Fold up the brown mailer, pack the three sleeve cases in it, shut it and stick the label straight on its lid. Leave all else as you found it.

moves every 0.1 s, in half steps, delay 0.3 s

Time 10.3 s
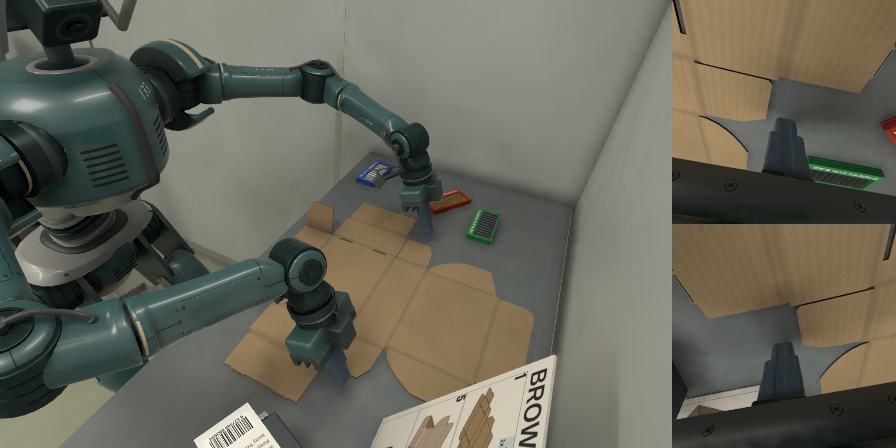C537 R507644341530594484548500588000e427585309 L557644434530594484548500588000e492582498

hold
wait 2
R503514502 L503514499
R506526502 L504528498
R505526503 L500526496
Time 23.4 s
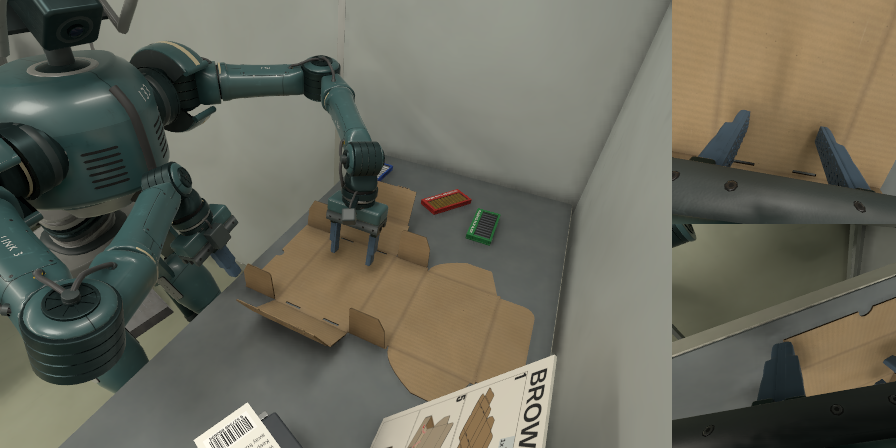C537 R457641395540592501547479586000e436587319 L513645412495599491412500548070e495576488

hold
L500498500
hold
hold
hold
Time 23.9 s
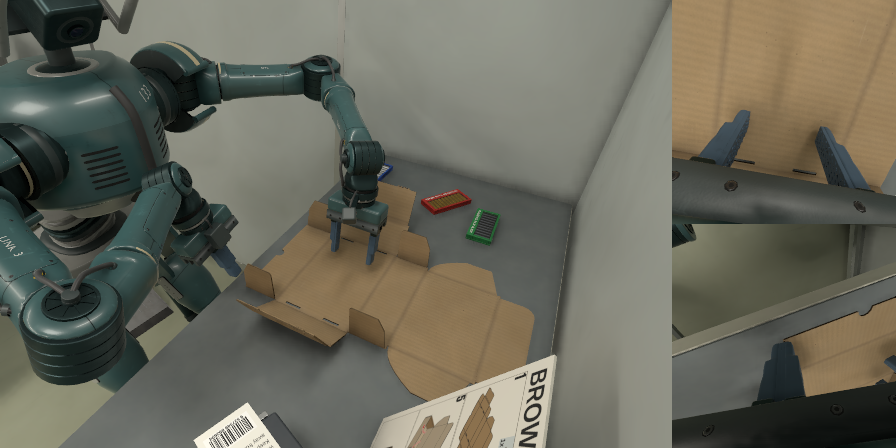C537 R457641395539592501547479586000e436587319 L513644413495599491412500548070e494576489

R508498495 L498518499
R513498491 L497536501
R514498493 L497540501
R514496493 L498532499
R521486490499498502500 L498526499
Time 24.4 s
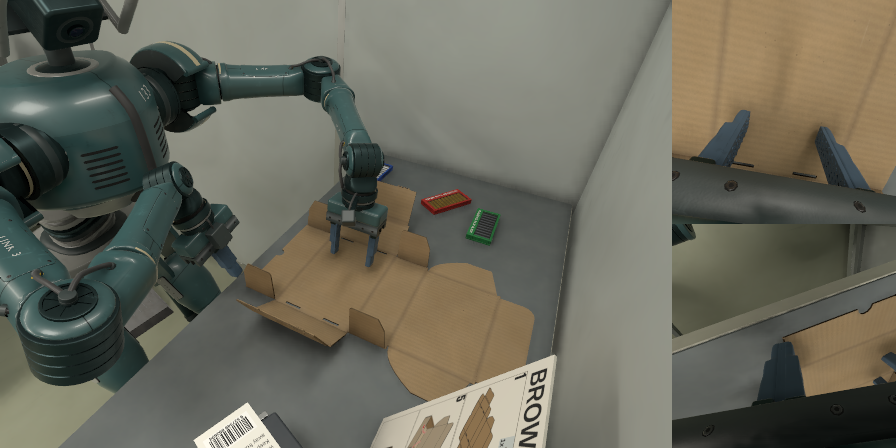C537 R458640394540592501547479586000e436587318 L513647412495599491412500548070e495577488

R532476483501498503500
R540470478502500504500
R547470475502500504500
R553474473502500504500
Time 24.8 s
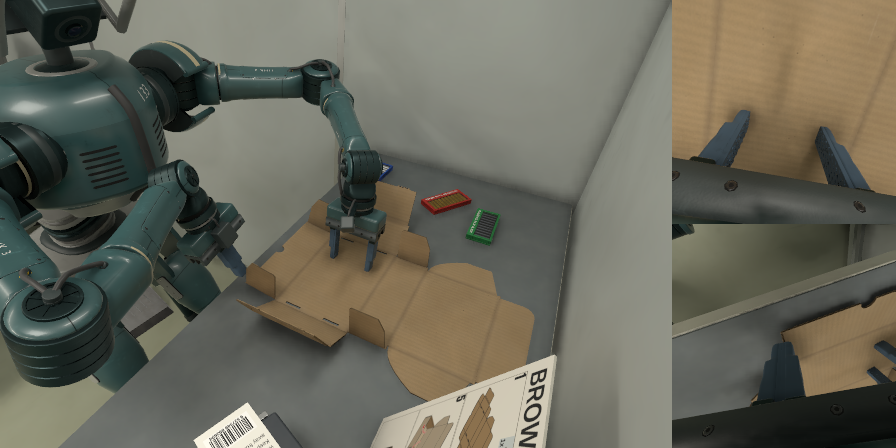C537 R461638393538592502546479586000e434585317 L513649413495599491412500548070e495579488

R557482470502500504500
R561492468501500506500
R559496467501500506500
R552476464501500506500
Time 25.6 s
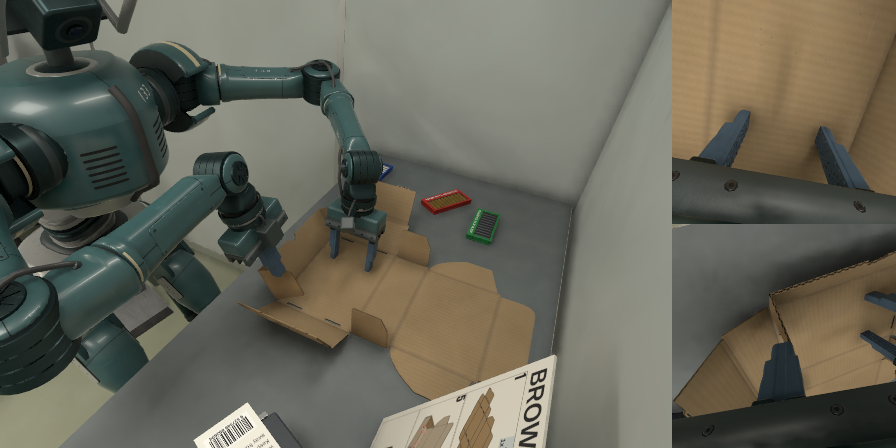C537 R481626381531595506546479586000e429579311 L513649413496600491412500548070e495579488

R591500451500498504500
R591504454500498504500
R593508455500500504500
R592510457500500504500
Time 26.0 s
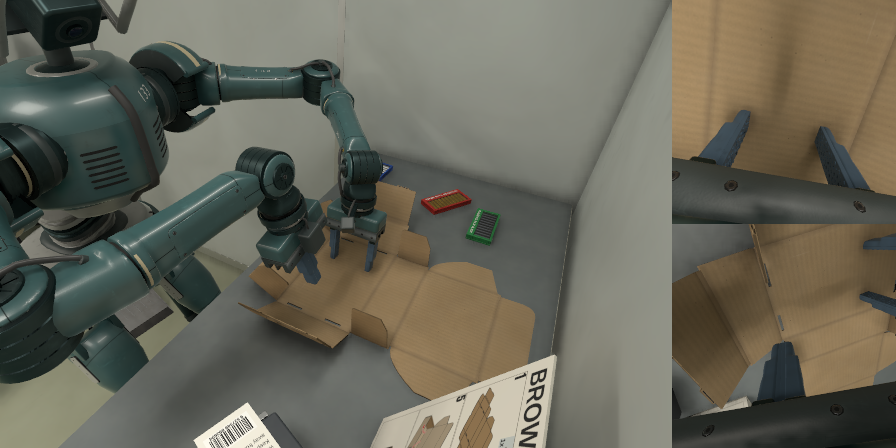C537 R495622372528596506547481586000e431576312 L513649413496600491412500548070e495579488

R594512458500500504500
R589526462500500504500
R577544466498500503500
R549572479498500503500
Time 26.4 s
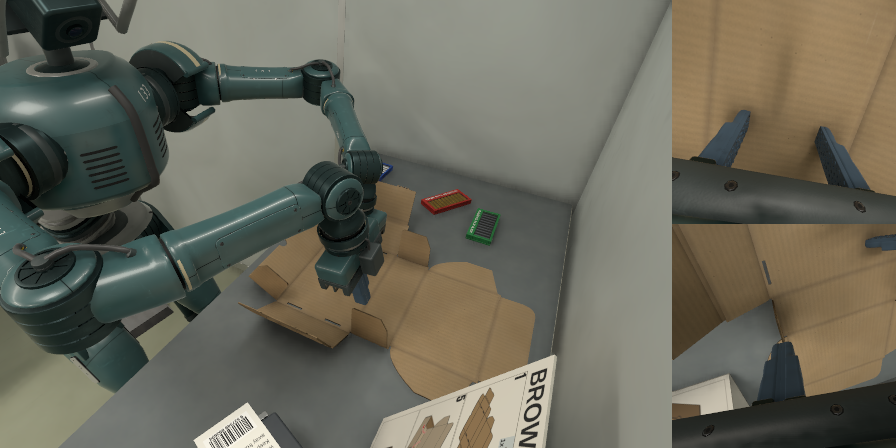C537 R517623360523597506547483587000e437576320 L513649413496600491412500548070e495579488

R522586492500498504500
R507562497
R503522499
hold
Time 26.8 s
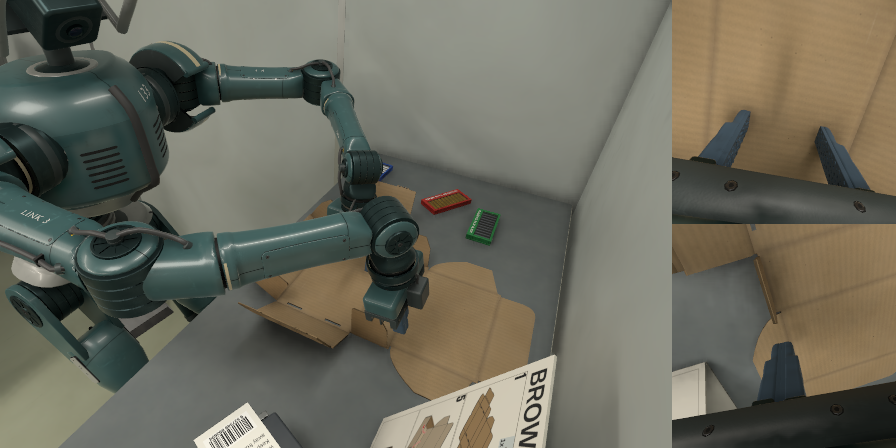C537 R530634355519598506547485587000e446580333 L513649413496600491412500548070e495579488

hold
hold
hold
R503504499
R504506500
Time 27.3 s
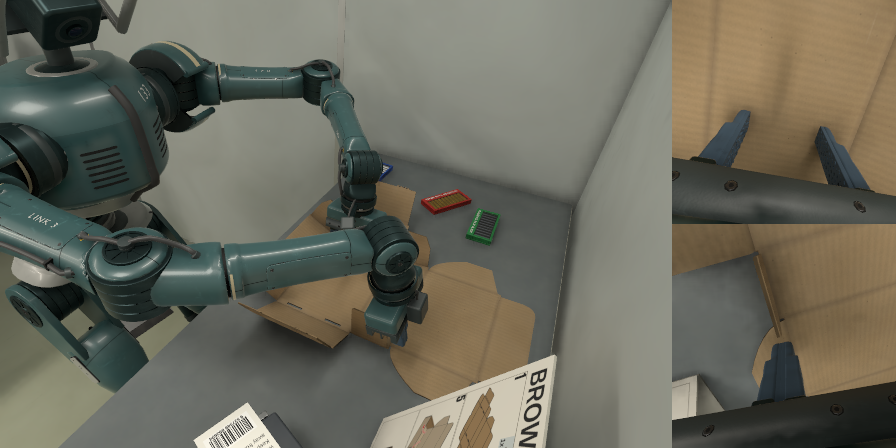C537 R530639355519598506547486587000e446583335 L513649413496600491412500548070e495579488

R504506500
hold
hold
R496504507
R487504513500498500500
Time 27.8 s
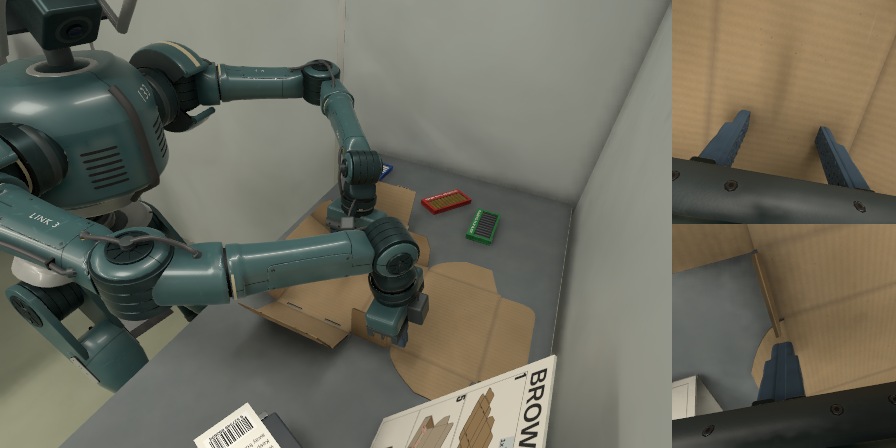C537 R530639354519598506547486587000e447584336 L513649413496600491412500548070e495579488

R477490514497498498500
R471476515496500495500
R468470517495500492500
R463472521497500493500
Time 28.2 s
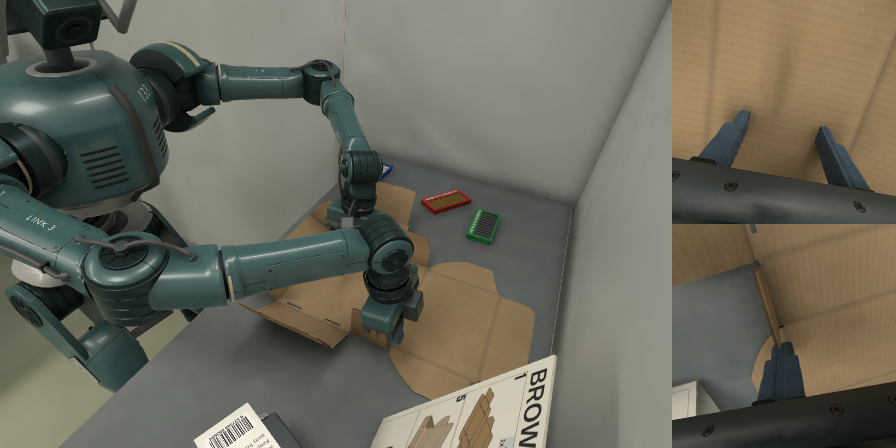C537 R528639356519598506546486588000e446584334 L513649413496600491412500548070e495579488

R457478527497500493500
R450486530496502495500
R447496530496502495500
R447506530496500495500
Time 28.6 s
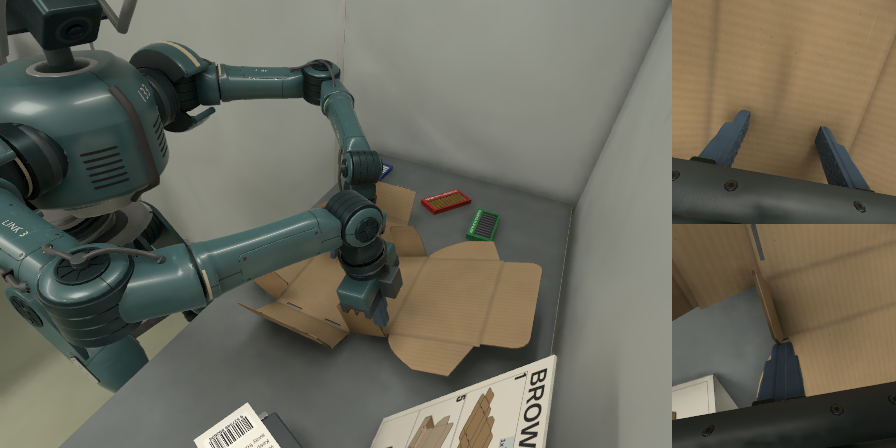C537 R522632360527596502546486588000e441580325 L513649413496600491412500548070e495579488

R447516527498500496500
R450524525498502496500
R461526520497502498500
R475526513 L498520499
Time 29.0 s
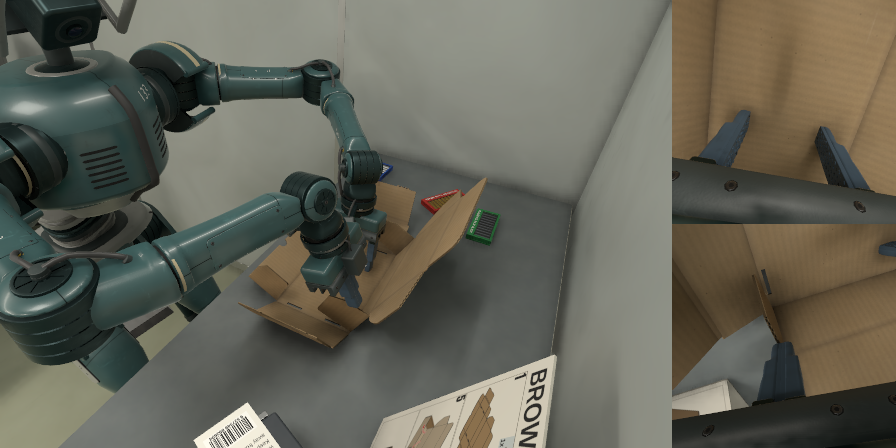C537 R512628365534594498545486588000e436578318 L513649413496600491412500548070e495579488

R490528505499500502500 L498486499499500494500
R492534505 L499448502496498488500
L498416506494498484500
R496532502 L492412516495500485500e488448537
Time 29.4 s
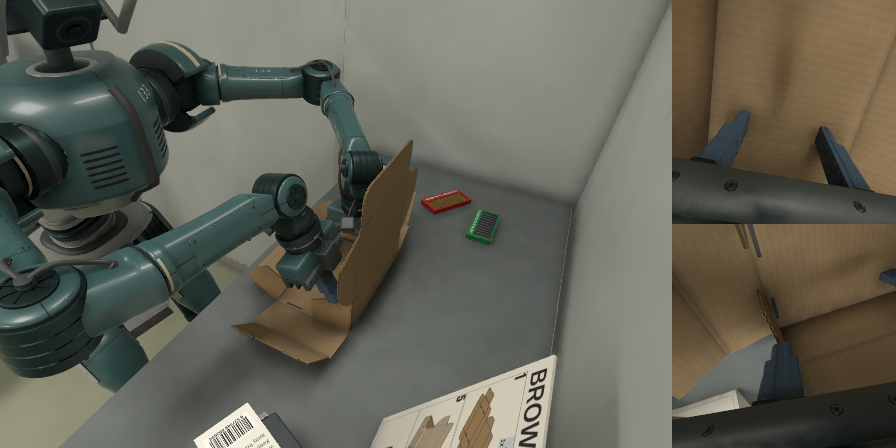C537 R504631369538593496546486588000e434579315 L513649413495600491412500548070e495579488

L482418529498500484500e483452544
L473428542498498484500
L469442556495498485500
L468456568497498486500
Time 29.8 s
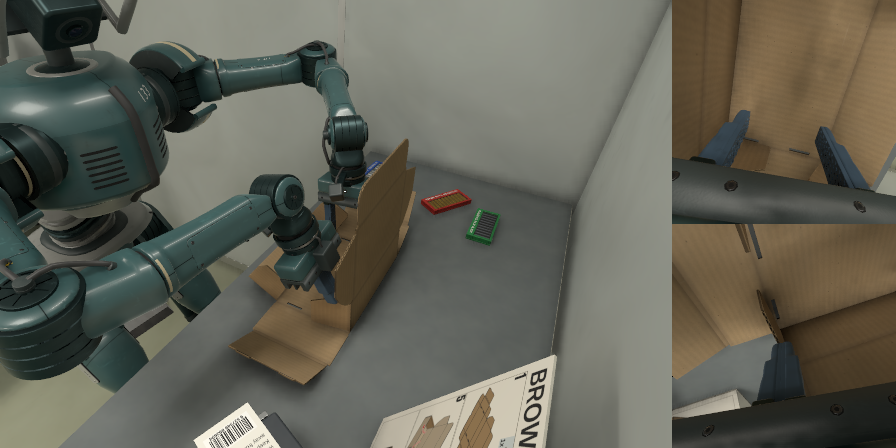C537 R504631369539592495546485588000e433579315 L511634414506599488412511547070e493570493

L470476576498498484500
L476496577498498484500
L486534558497500486500
L499562531499500487500
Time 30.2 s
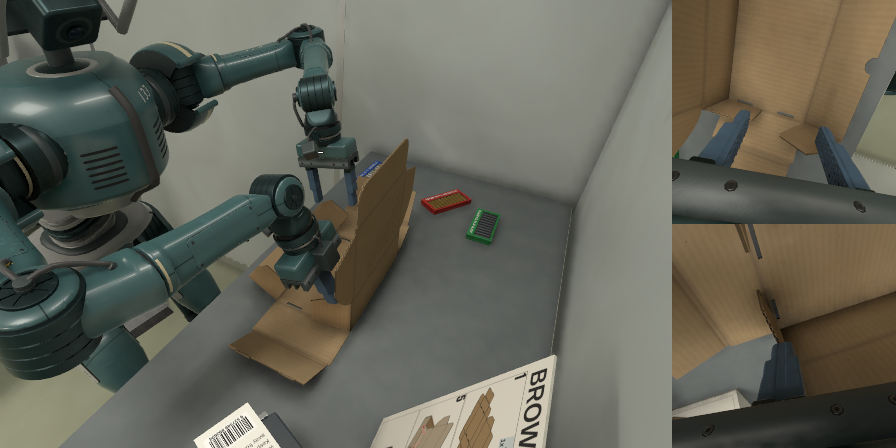C537 R504631369539592495546485588000e433579315 L503619428520597485414525545070e487565508

L502548511500498493500
hold
L503504499500500500500
hold
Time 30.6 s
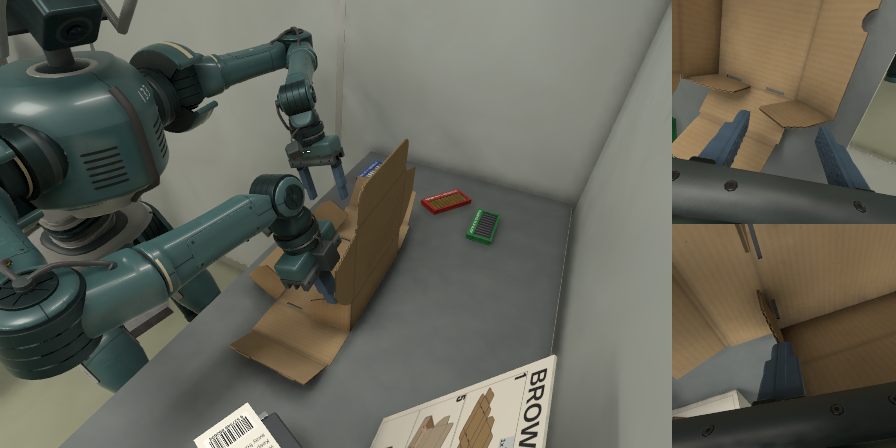C537 R504631369539592495546485588000e433579315 L500627439530594484417534544070e478570522

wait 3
L503502499
L506504499
hold
L503504499
hold
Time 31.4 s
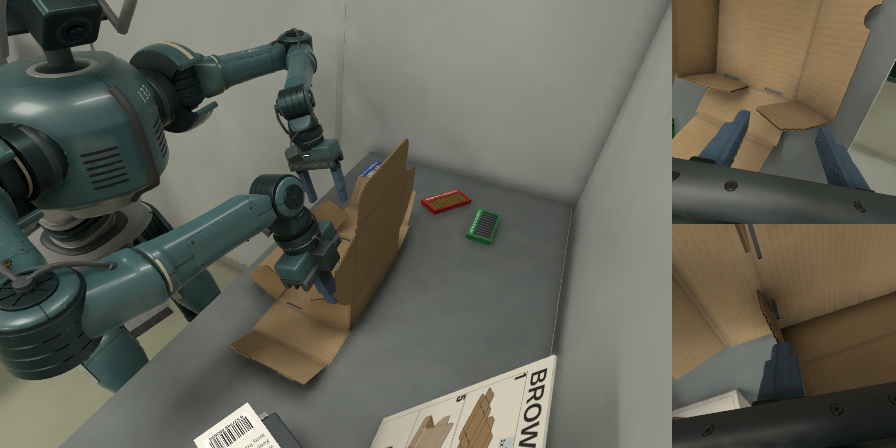C537 R504631369539592495546485588000e433579315 L500627439531594484417535544070e478571522

hold
L510506495
L520510491501502503500
L527508484503502507500e516492479
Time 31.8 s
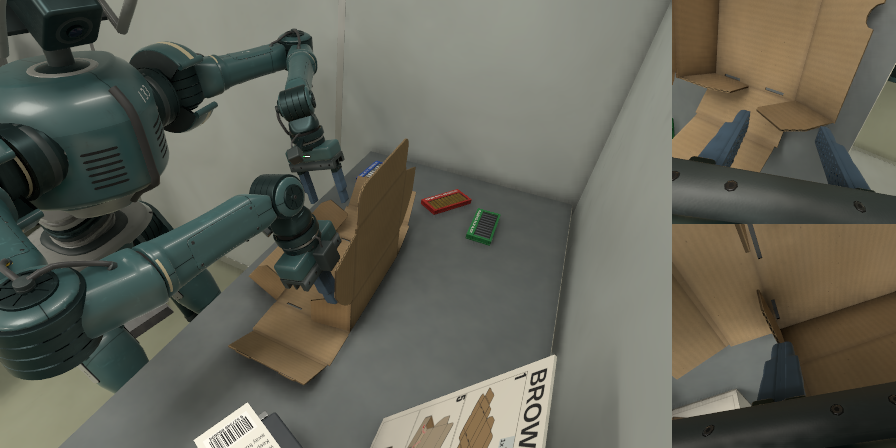C537 R504631369539592495546485588000e433579315 L501628439531594484417535544070e478571522

L533502478505500510500e523488467
L543506473507498514500e529488455
L549510472508496517500
L551520469510494518500
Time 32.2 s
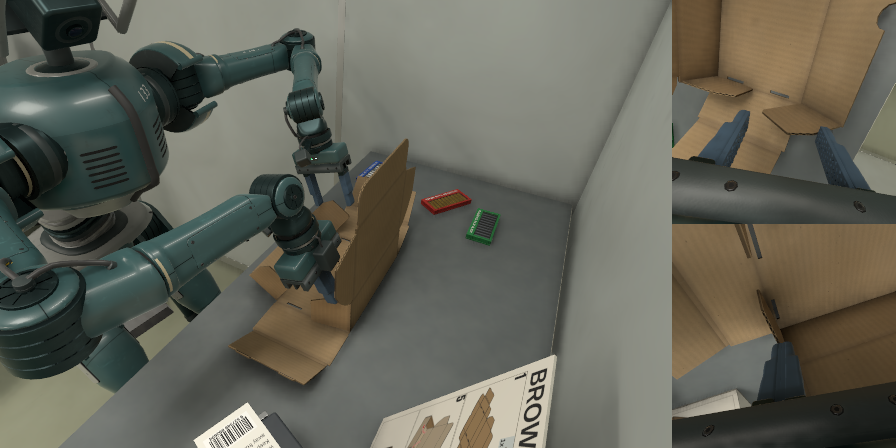C537 R504631369539592495546485588000e433579315 L504628437527595485416531545070e480570520

L550528470510494521500
L543534473510492521500
L536536478510492521500
L523532486507494514500
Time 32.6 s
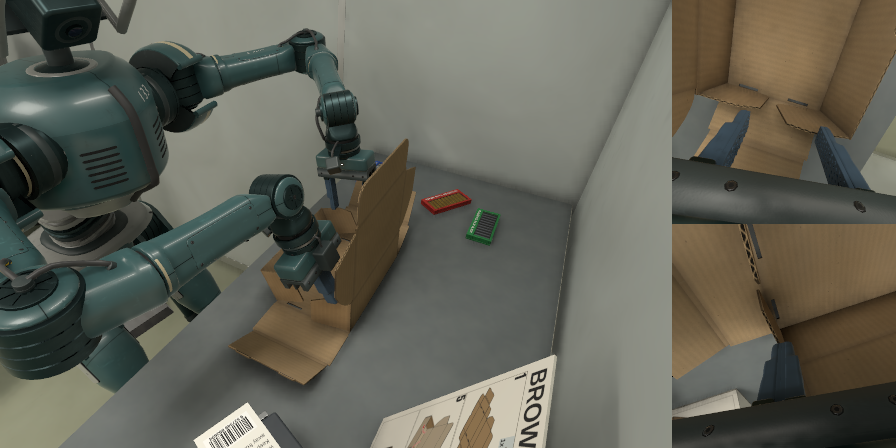C537 R504631369539592495546485588000e433579315 L513628431516598492412518544070e487568508

L510524495503498507500
L502524497
L499528497
L499530497
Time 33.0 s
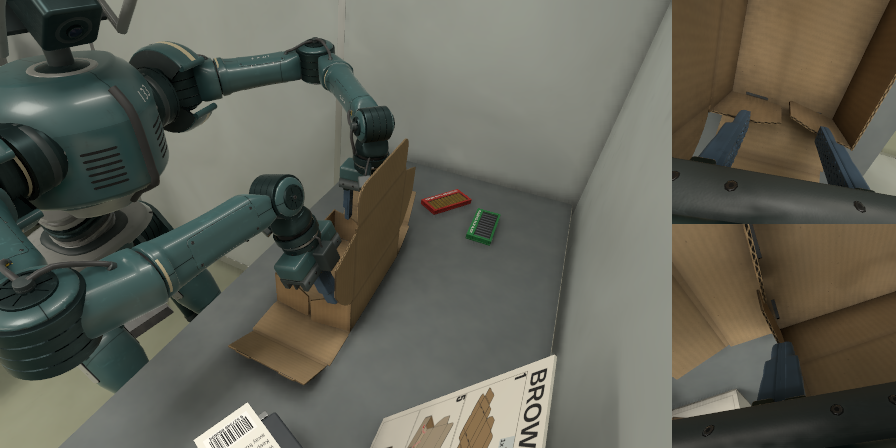C537 R504631369539592495546485588000e433579315 L521633427500600500408500540070e492569496

hold
hold
R498490503
R494446501
R484412492497500501500
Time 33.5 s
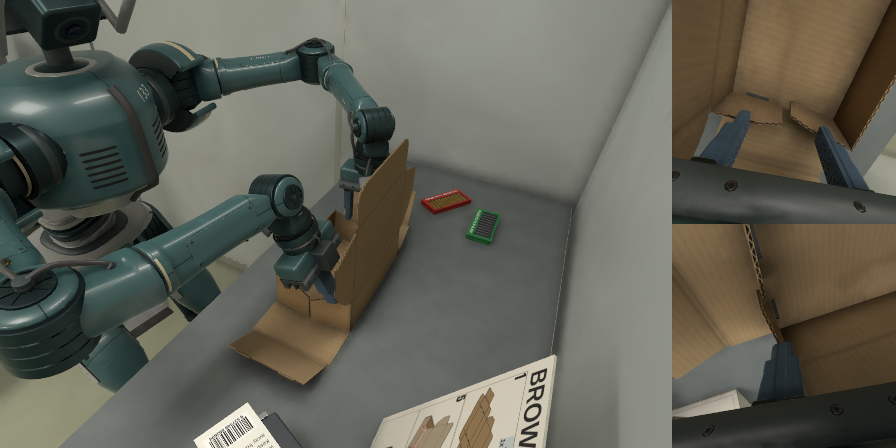C537 R504631369539592495546485588000e433579315 L521633427501600500408501540069e492570496

R464418482492500497500
R454460456492500495500
R451502435492500495500
R453530422491502496500
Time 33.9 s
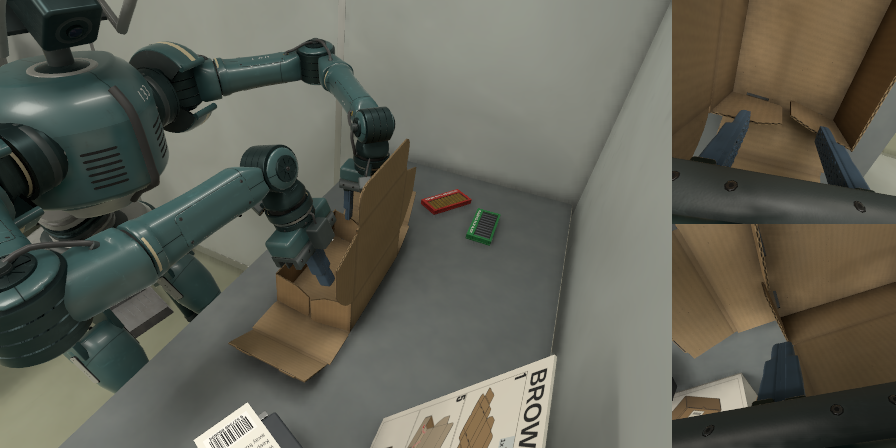C537 R500618369538592494546487588000e433574314 L521633427501600500408501540070e492570496

R457542422491502496500
R459546424491500496500
R458550425491500496500
R462558430491502496500
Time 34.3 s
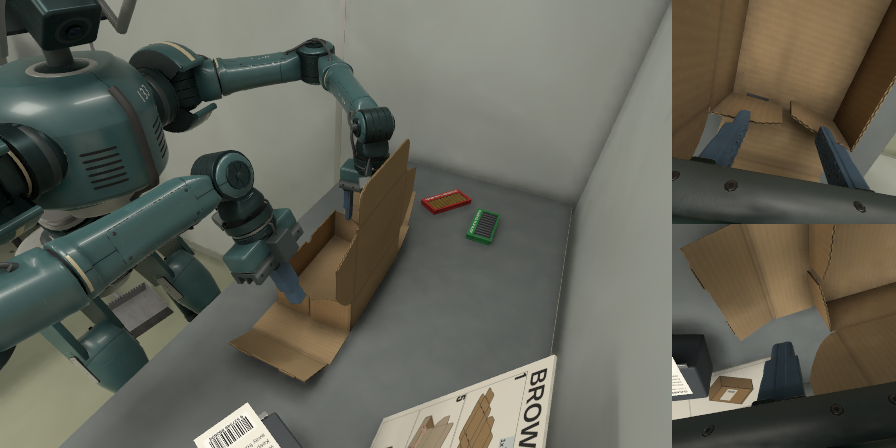C537 R489618354542590487546491588000e421572304 L521633427501600500408501540070e492570496

R469570444491502496500e444520476
R485584469491500496500
R498588489491500496500
R503560499
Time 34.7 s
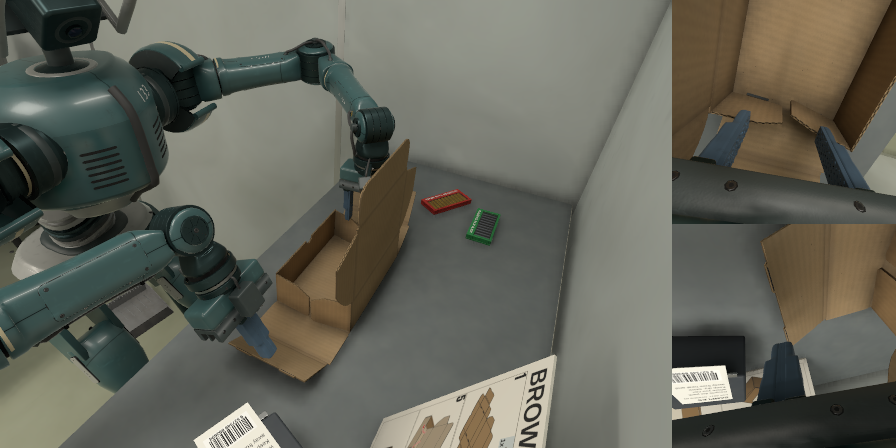C537 R479630339545587480546496589000e405577295 L521633427501600500408501540070e492570496

hold
hold
hold
R511504512512500493500 L499524497
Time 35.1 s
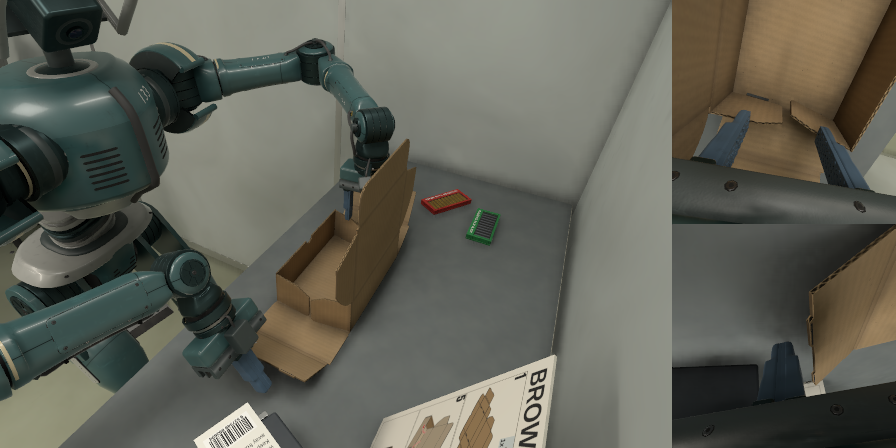C537 R478644336547585476546500589000e403583294 L521633427501600500408501540070e492570496

R519502526525500487500 L498518499
R523478538528500487500
R526452545524500489500
R529446552518500490500 L500518500
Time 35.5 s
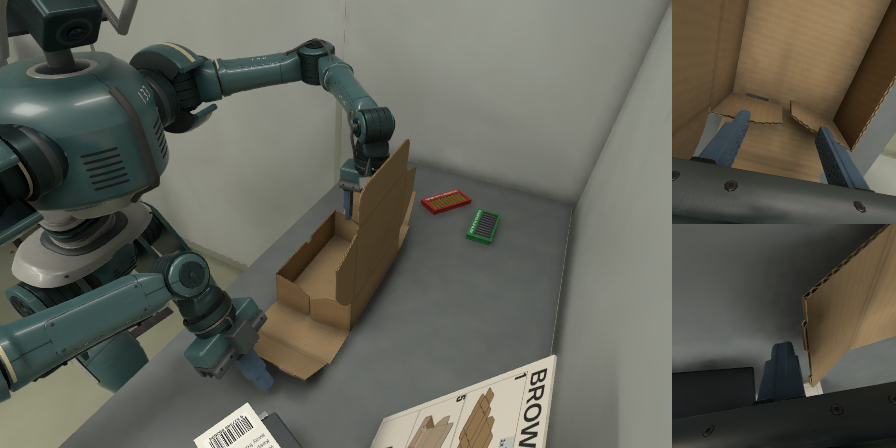C537 R479645338550584481546493589000e402584294 L520633427501600500408501540070e492570496

R526454548514500493500
R518474528 L500518500
hold
R503502499
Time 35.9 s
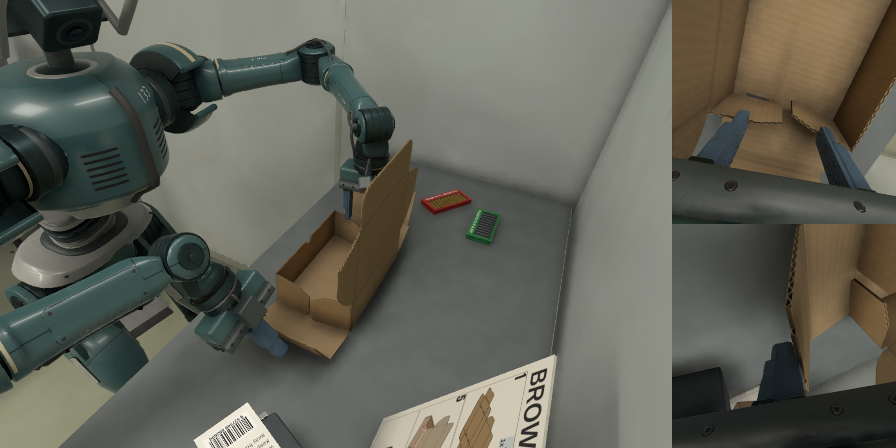C537 R484635348557582495545475586000e403583294 L521632426501600500408501540072e492570496

hold
R503498502500500500540
R507484512504500498540
R515468521507500497540
R518472528507500497540
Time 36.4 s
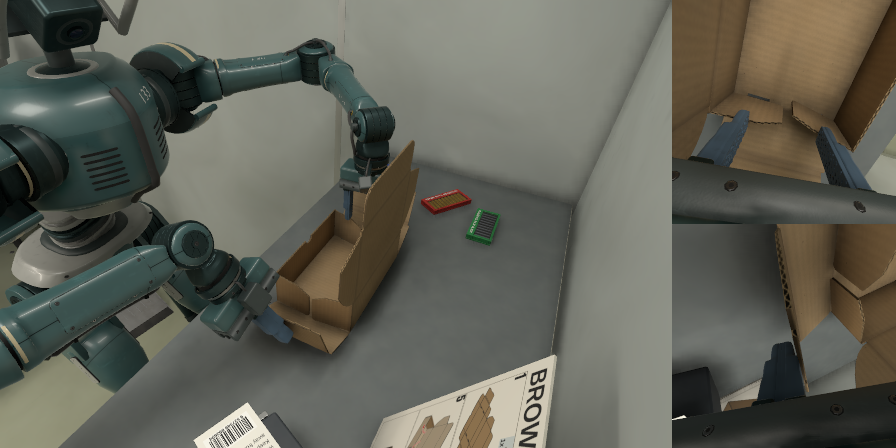C537 R486632350558582496544472585000e405582295 L521632426501600500408501540072e492570496

R518482531507500497540
R519490534507500497540
R521494537507498497540
R522500540503498499540 L497520501
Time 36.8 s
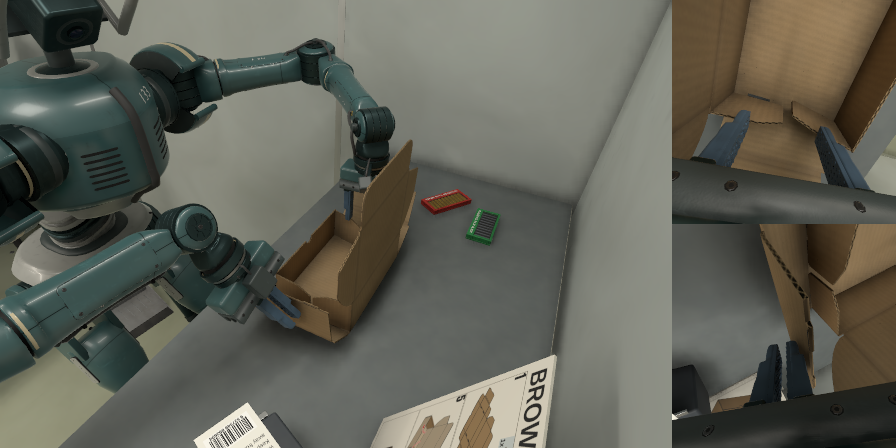C537 R488627355560580500544468584012e408581296 L521632426501600499408501540070e492570496

R520506539500500500540 L497524501
R520516539500500500540 L497526501
R519524534502500501533 L497530501
R511518519
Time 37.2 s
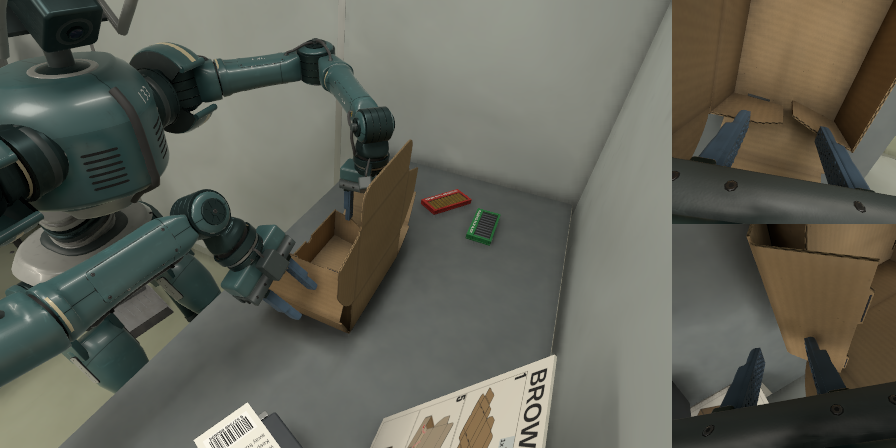C537 R493625363561579502543464583048e415581300 L521633426501600499408502540070e492570496

R506510506499498502500
hold
R502504501
R502506504498500503460
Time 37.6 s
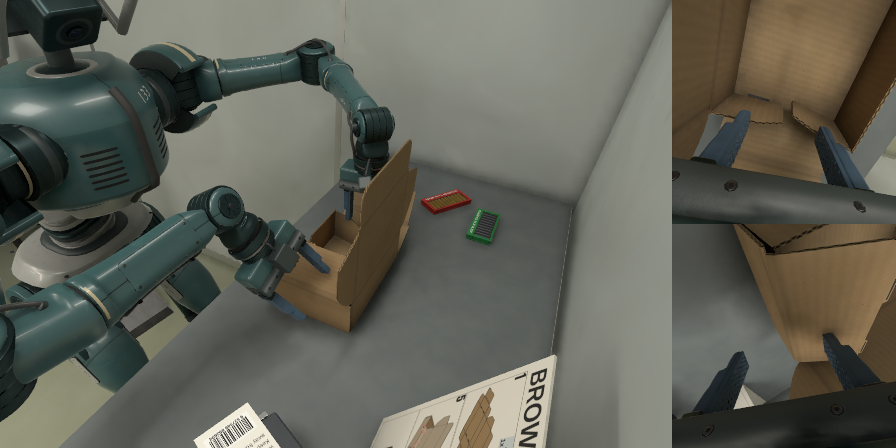C537 R495628369562579503543463582084e421583304 L521633426501600499408502540069e492570496

R515518524485500509460
R527534543473498516460e578484567
R523544534468498517460e573486571 L499530502
R512546515468500517460
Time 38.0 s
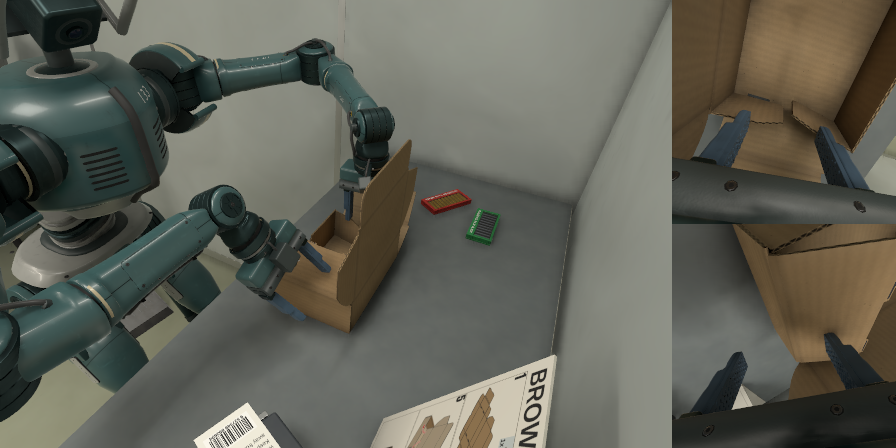C537 R496628370561579501544466583078e422583305 L521633426502600500408502540069e492570496

R502552497469500518462
R497550486470500517500
R496548481481500511500
R495546482
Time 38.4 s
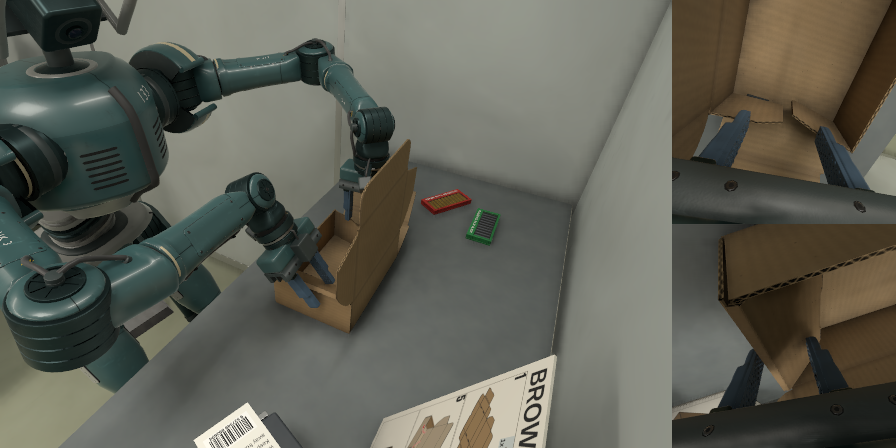C537 R499635377552584485545488588046e436581318 L520633426501600500408501540070e492570495

R498544489
R500538493
R500538493
hold
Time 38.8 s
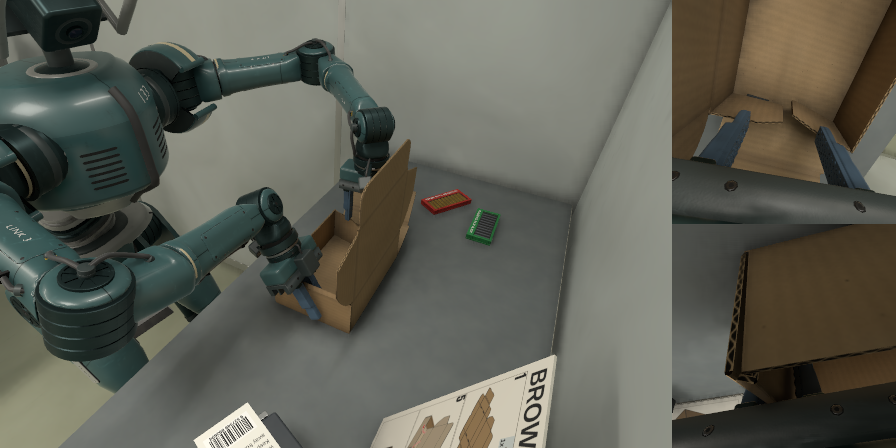C537 R498645374546585473545503589017e439583323 L520633426501600500408501540070e492570495

hold
hold
R504530491495502497483 L499486502501500503460
R504526491 L501444503502504501460
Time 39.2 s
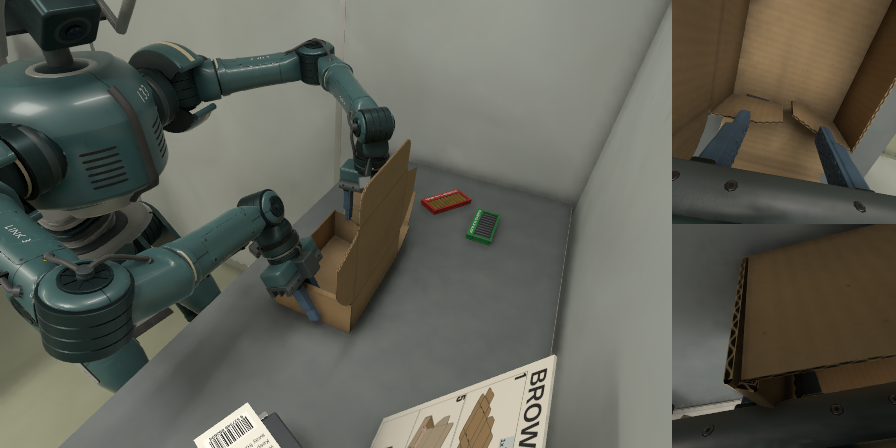C537 R498646374545586475545503589017e439584322 L520633426501600499408501540070e492570495

R502520489 L508418510497526491460
R504516491 L513422520493552481460e481466540
R504512491492500495500 L523438531494568477460e476474551
R504508491 L527450539497576475460
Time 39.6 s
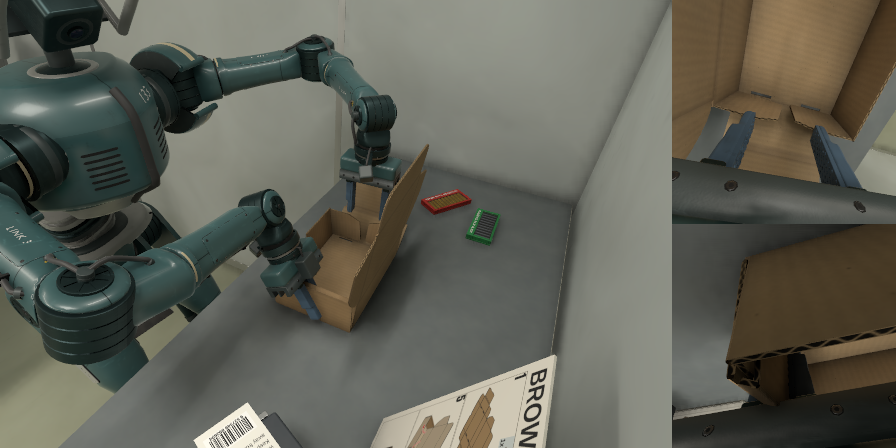C537 R497646374543587475546502589009e439584322 L520627427500600500409500541060e492568496

R505504492 L533470548501578469500
R505502492 L538488555504578467500
R505500492 L540502559508578465500
R503500492 L540506559511576464500
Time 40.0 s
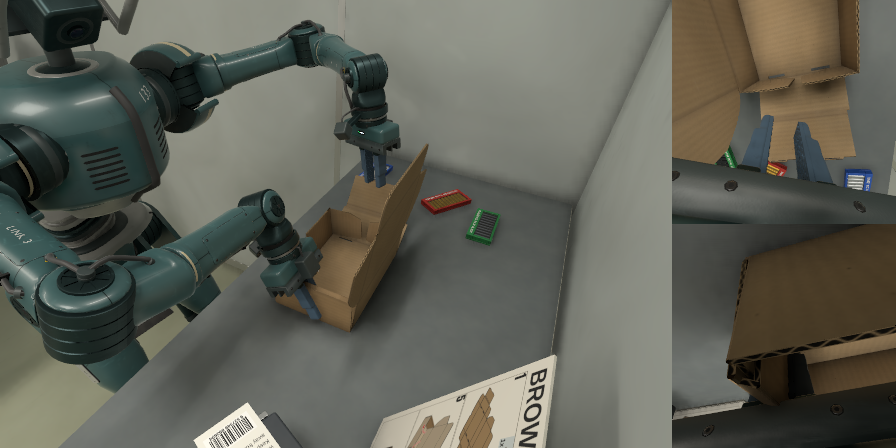C537 R497646374544587475546502589009e439584322 L524612433515599492439515578024e487563506

L540508559515574462500
L540514557518570461500
R502510494 L530538543516558468500
R502516494 L517560525513544475500
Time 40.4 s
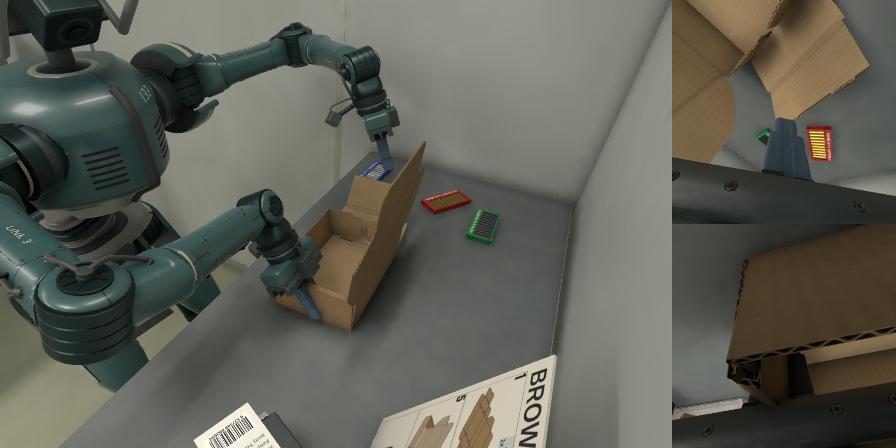C537 R498645374545585475545502589009e439584322 L533611446533593483498519598000e479567521

R502518494 L510572511509524487500e487512513
L505570503
L501542498501500498500
L500516500
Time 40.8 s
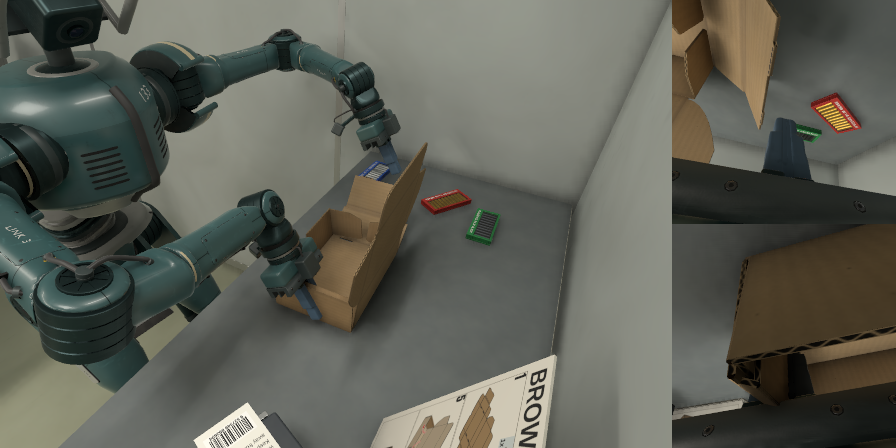C537 R498646374544586475545502589009e439584322 L539621456546585475545501589000e471573530

hold
hold
hold
hold
